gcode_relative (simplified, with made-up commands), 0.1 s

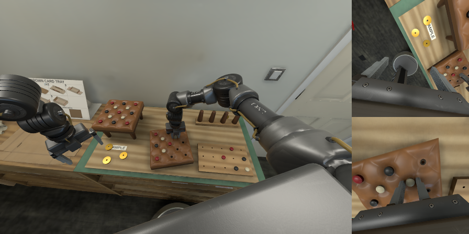R 535 -136 76, 0 0 -100, -15 -99 0, 29. L 439 271 284, 0 0 -100, 48 -88 0, 110. Base. Head -16 49. Camera 124 -21 748, 64 -18 -75, -27 -96 0

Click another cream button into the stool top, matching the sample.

T1 G91 G1 X-4.0 Y-5.1 Z10.1 A0.0 B0.0 C0.0 S36.6
